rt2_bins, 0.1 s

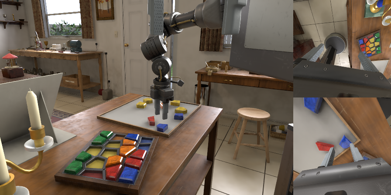R 296 -381 79, 0 -1 -100, -31 95 -1, 49. L 401 148 418, 0 0 -100, 49 -87 0, 110. Base. Camera 506 419 406, -17 -94 -29, -98 18 0

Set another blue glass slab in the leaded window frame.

0 113 116 127 128 128 114 142 128 128 128 128 128 128 0 128 128 128
